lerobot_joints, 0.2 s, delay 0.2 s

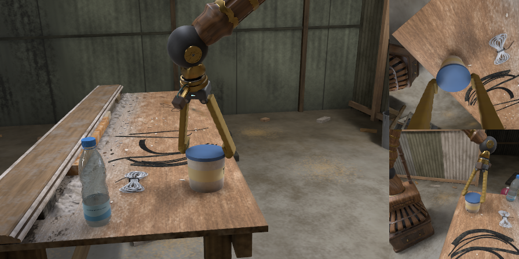R joints -41 34 95 -25 62 124, 734 471 113, 14 -36 -92, 93 36 0, 114. Camera 135 1207 462, 63 -72 -29, -76 -65 -3
{"j1.pos": -41.3, "j2.pos": 33.7, "j3.pos": 94.7, "j4.pos": -24.5, "j5.pos": 61.9, "j6.pos": 124.0, "grip.pos": 81}

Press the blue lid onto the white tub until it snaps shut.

{"j1.pos": -41.3, "j2.pos": 33.8, "j3.pos": 94.5, "j4.pos": -24.8, "j5.pos": 62.5, "j6.pos": 123.8, "grip.pos": 76}
